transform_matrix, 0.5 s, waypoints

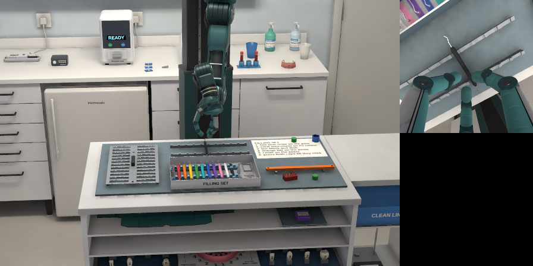R 391 -153 87, -2 -12 -99, -95 -30 5, 21, tips 0 -19 152, 17 10 152, -16 10 152. Base. Camera 2624 -856 1139, -87 26 -41, 29 96 0
matrix: 0.301 -0.954 -0.019 0.391 -0.948 -0.297 -0.117 -0.153 0.106 0.054 -0.993 0.087; gripper: 0.021; thumb: 0.000 -0.019 0.152; index: 0.017 0.010 0.152; middle: -0.016 0.010 0.152
base: 0.000 0.000 0.000

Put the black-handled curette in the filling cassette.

matrix: 0.297 -0.954 -0.031 0.391 -0.949 -0.291 -0.120 -0.152 0.106 0.065 -0.992 0.070; thumb: 0.000 -0.018 0.152; middle: -0.017 0.010 0.152
